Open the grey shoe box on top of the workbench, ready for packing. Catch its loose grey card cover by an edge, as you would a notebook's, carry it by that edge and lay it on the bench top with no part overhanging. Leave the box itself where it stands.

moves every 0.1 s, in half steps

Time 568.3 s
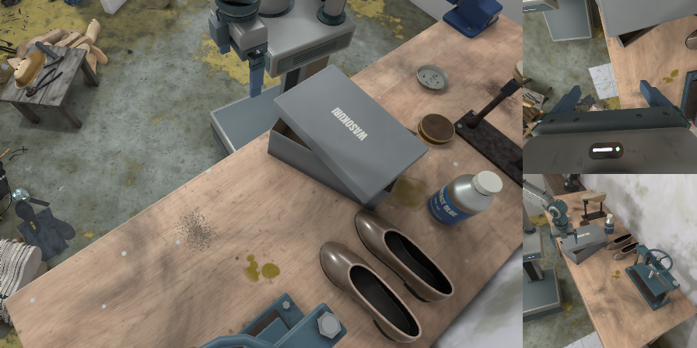C564 R496615361500600500549500413110e508537445

hold
R504504497497498496500
R511508492496496493500
R517516484493492485500
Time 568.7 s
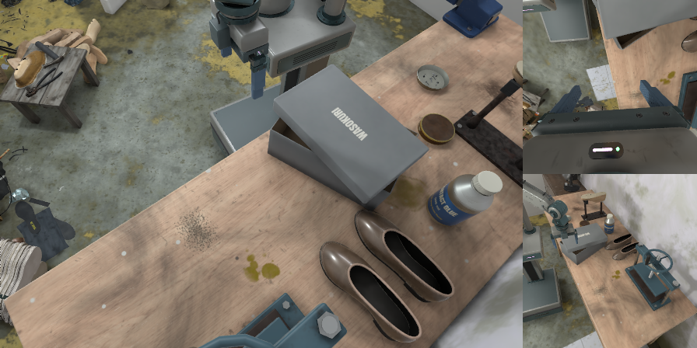C564 R497616360503600498551497414110e507537445

R525524474489486478500
R529530470486484472500
R532534465484482471500
R533536463483482469500
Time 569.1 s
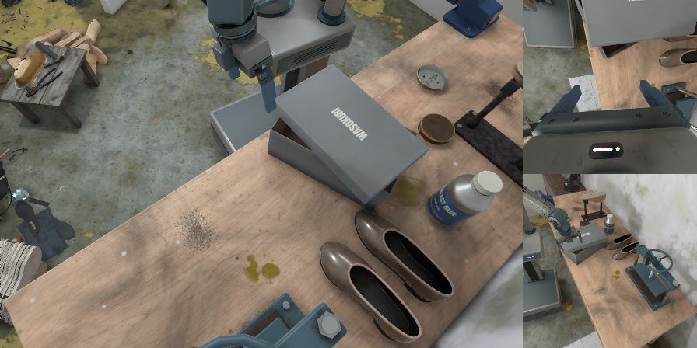C564 R503622353523597490558478422110e504539442

R533538463483480469500
R531538461483480469500
R529538461483482469500
R529538461485482468500
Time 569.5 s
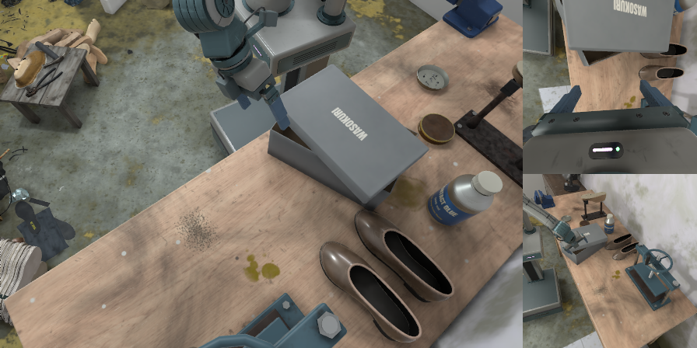C564 R509629346542589485561460432110e497543435

R529538463485482468500
R531538463483480467500
R529536463483482467500
R529534463483482469500
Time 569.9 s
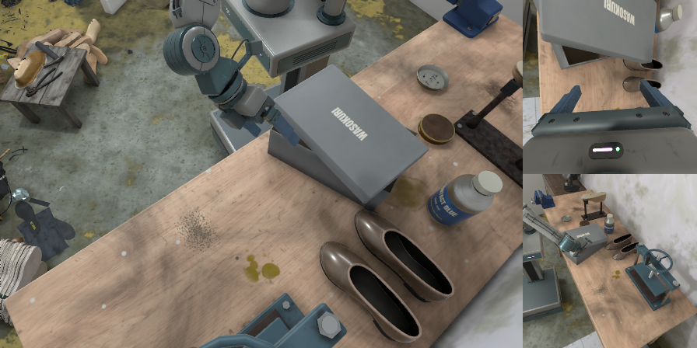C564 R515636339563576483558439446110e487552426

R529534463483482469500
R532534465483480469500
R530534467483482469500
R532530469483482469500
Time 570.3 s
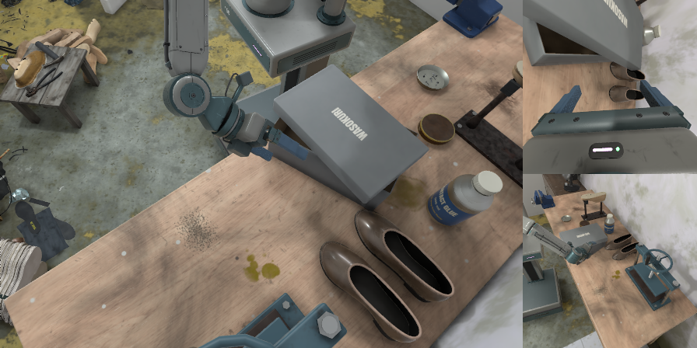C564 R522644331581556485548421463110e478566416

R533528471483482469500
R535528470485480466500
R535528472485480466500
R538524474483482469500
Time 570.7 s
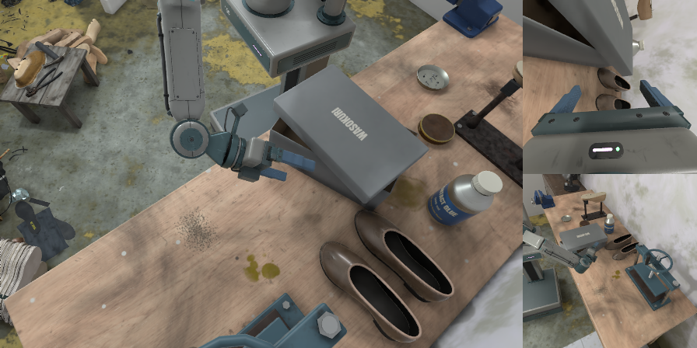C564 R528650325593535492533408478110e472584407

R540520478483482469500
R543518481483482469500
R543518481485482468500
R542512483486482470500
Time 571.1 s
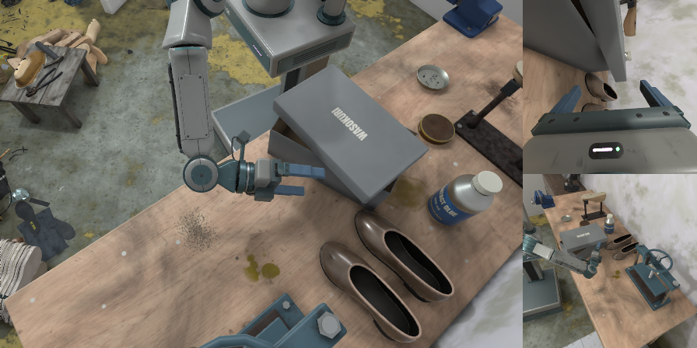C564 R537653320599514502514401492110e473604399

R540508488487484474500
R533506493489488478500
R524504497492492483500
R512502498496496491500
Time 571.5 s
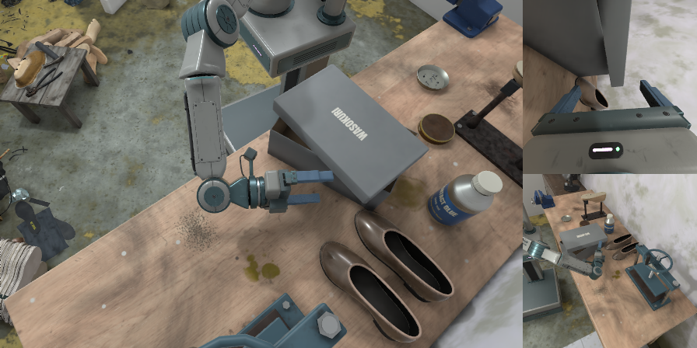C564 R542654319600501510501400499110e479618394

R506500499
hold
R500498502
hold
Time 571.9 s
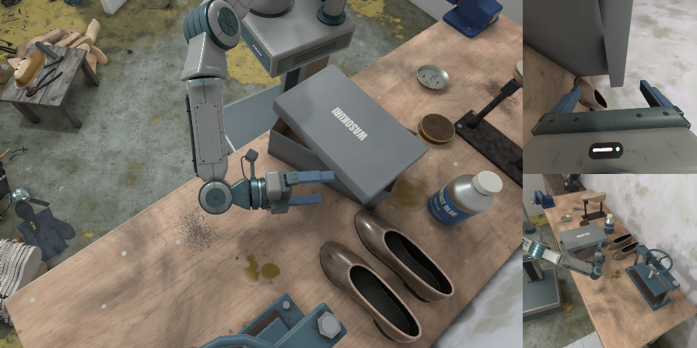C564 R543654319599500510500400500110e480620393

R502498500500500500485
R513490502
R527482503500498500481
R542478504
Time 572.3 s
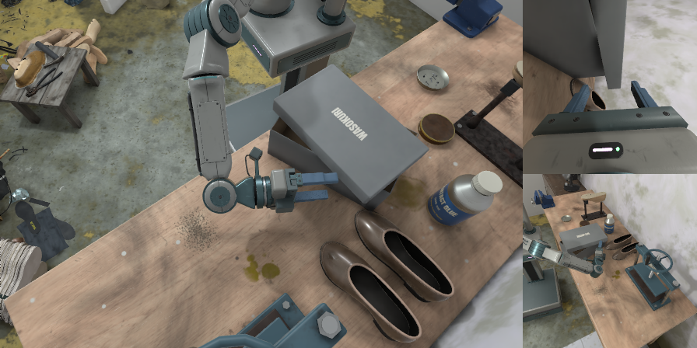C564 R546652319599500511500400500077e481618393

R552484506500500500482
R557488507
R553492508498500500482
R544498505
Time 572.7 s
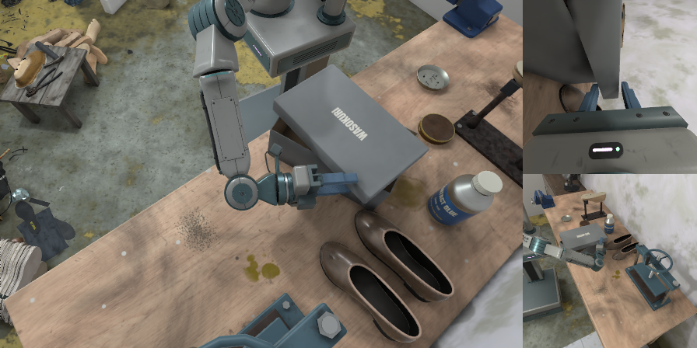C564 R557650320599500511500400500041e484614393

R531500502500500500500
R515500501
R504500501
R500500502
hold
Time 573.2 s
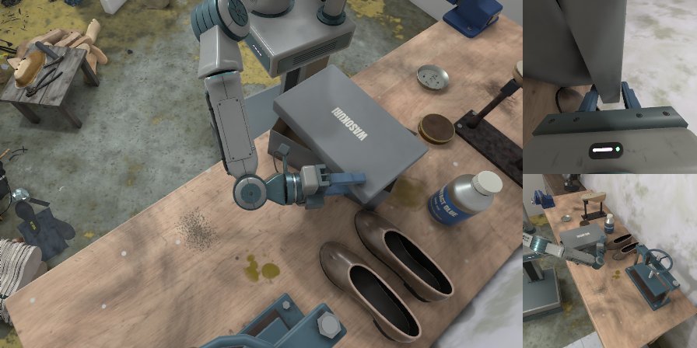C564 R560650321599500511500400500041e485614392

R500500500500500500496
hold
R500500500
R500498502500500500496
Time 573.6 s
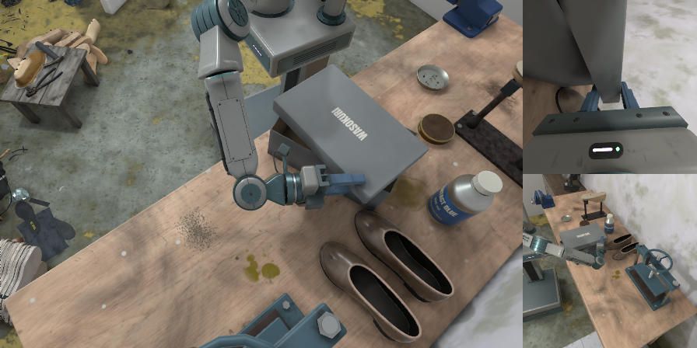C564 R560650320599500511500400500035e485614392

hold
R500500500500500500496
hold
hold
hold
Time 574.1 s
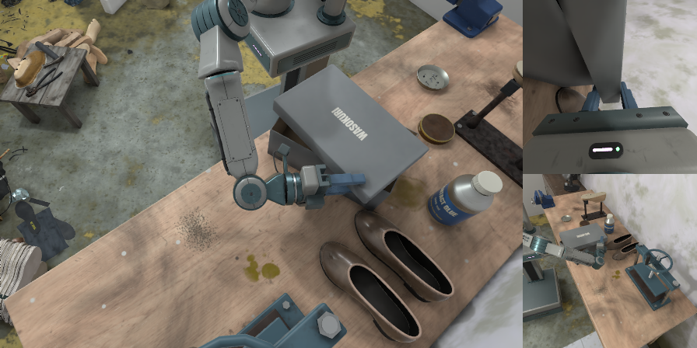C564 R560650320599500511500400500035e485614392

R500492500
R500484500e504484501
R498470500
R500458502
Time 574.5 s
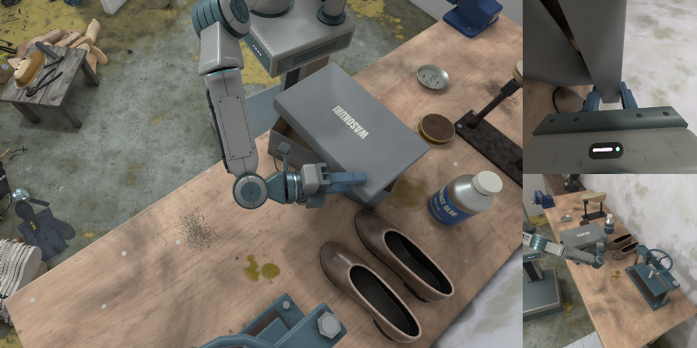C564 R560647320599500511500400500035e486611392

R500456500
R500464500
R500480500
R498490500
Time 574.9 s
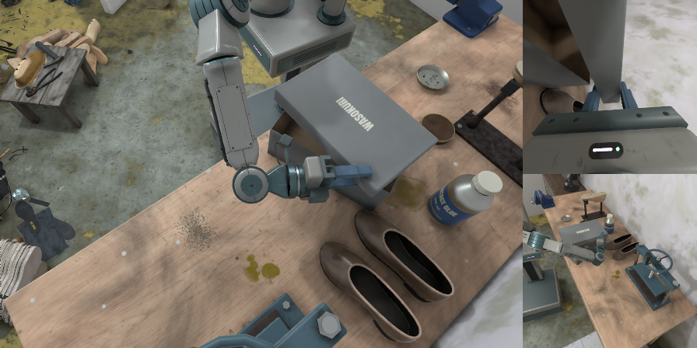C564 R560640320599500511500400500035e485607393

hold
hold
R498500500
R484500491500506502500
R463498481498514502500
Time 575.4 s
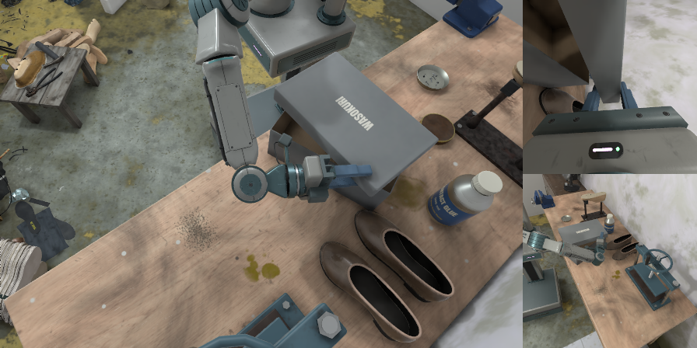C564 R560640320599500511500400500035e485606393

R435492470498524502500
R413486465498530502500
R397480464499532504500
R389476465499532504500
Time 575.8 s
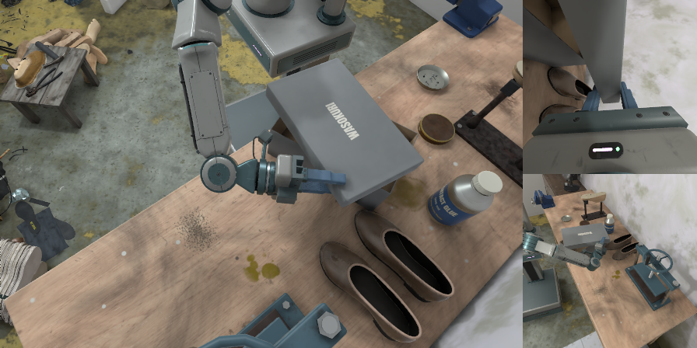C564 R544638313600502491502400501035e475602398

R383474469499532504500
R382474471498532502500
R382474473498532502500
R383476475500534502500
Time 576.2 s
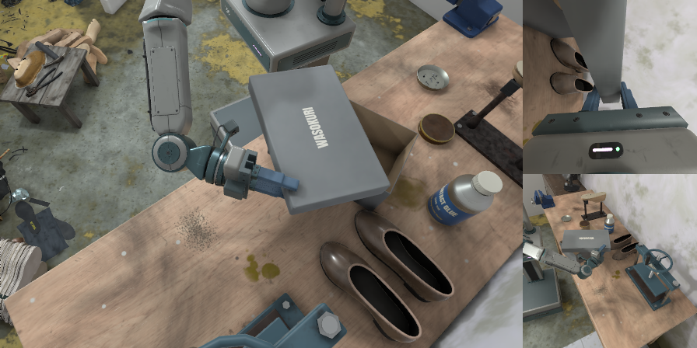C564 R520633307595504469505400502035e464596406

R382480473501534504500
R380484471501534506500
R379492467500536508500e475482528
R379500465500538510500
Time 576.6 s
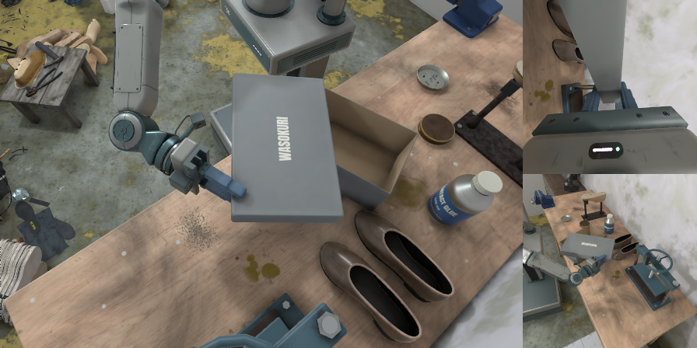C564 R496630301584508447509400500035e457592413

R385510464502540510500
R388518462502540512500
R396530460503540514500
R403538456505538515500
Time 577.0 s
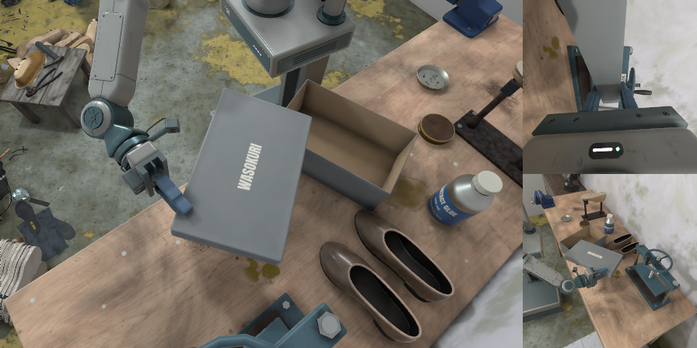C564 R473633294566515426517402495035e453592416

R416550456507538515500
R423558454508538517500
R433572452509536516500
R441578453509534516500
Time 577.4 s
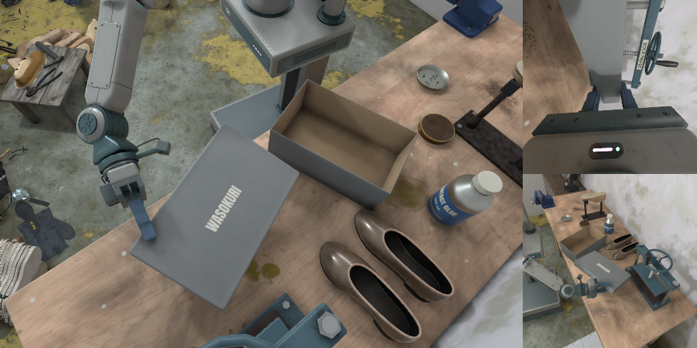C564 R457644285543525413525404485035e453596414

R456582456511532514500
R468576464511526512500
R483558475508518509500
R493544485505510505500
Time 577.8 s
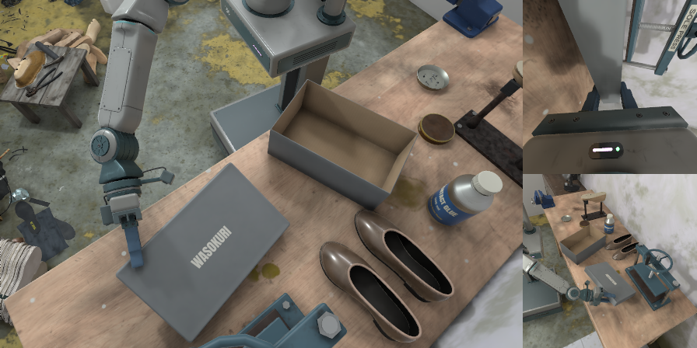C564 R450659277524534409530408474035e456605409

R497522495
hold
R500506502
hold
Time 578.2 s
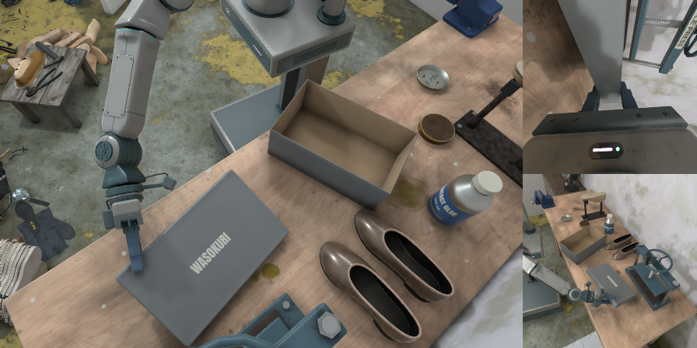C564 R449661276523533409529408474035e456607408

hold
R502504500502500502540
R502504500503500504540
R502500500502500502540
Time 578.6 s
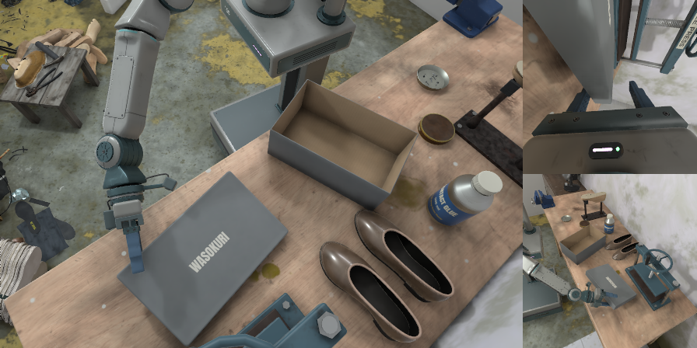C564 R449662276522533408529408474070e456608408

R502498502500500502535
R500500502500500500500
hold
R502504500502500502500
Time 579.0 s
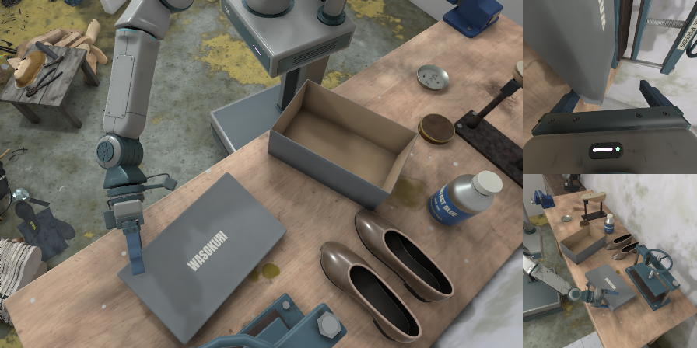C564 R449662276522534409530408473110e456607408

R504510497507500507500
R504518497511500512500
R500522500513500514500
R493522506511500512500
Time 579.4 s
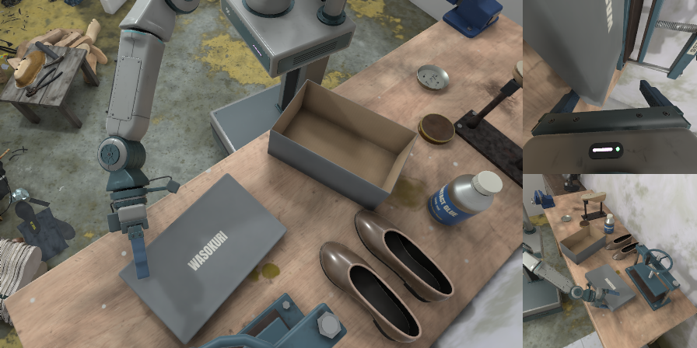C564 R450665276520541411536413467110e460606406

R484512513506500509500
R479506519
R478500521
R478496521502500500500
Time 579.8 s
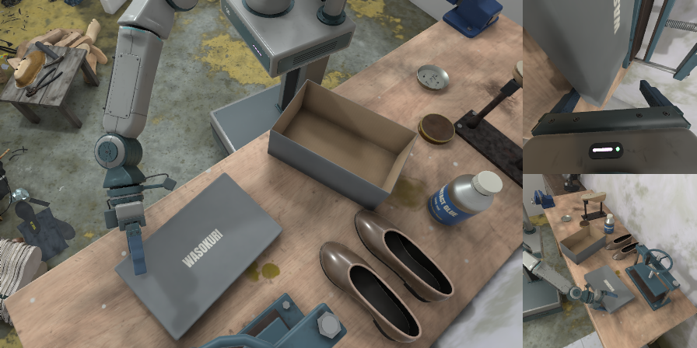C564 R446667279518544412539415465110e459605407

R476488523
R474470524
R474446524
R475428519
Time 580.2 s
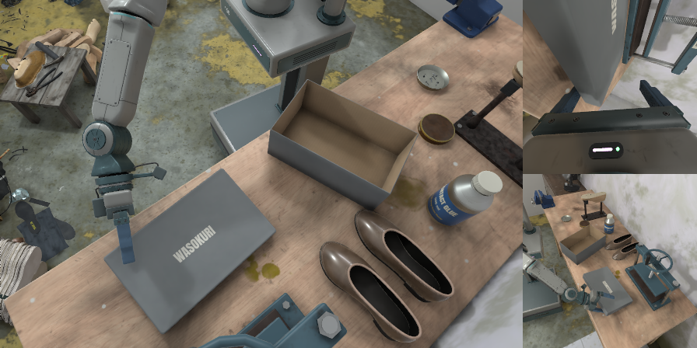C564 R441662284518545413539415464110e456599410

R483420516
R488430511
R491446508
R495466503
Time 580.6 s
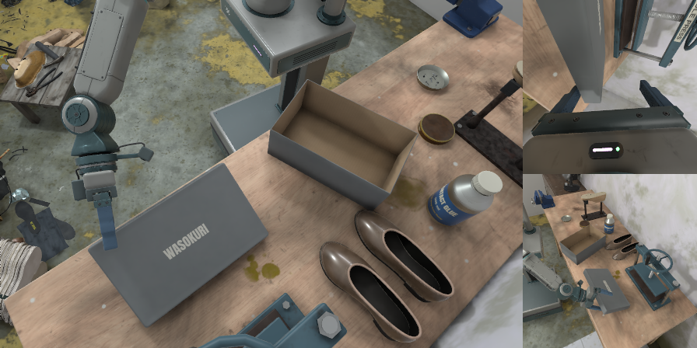C564 R438648286518545413539415464110e458589413

hold
hold
hold
hold
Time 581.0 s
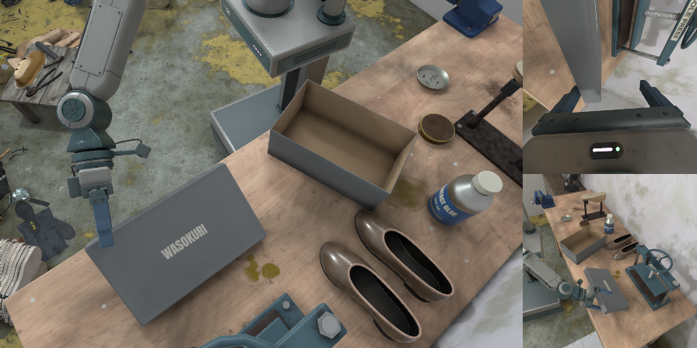C564 R438646286518545413539415464110e458588413

R516512499
R532526496e505502495
R547540492
R553548489
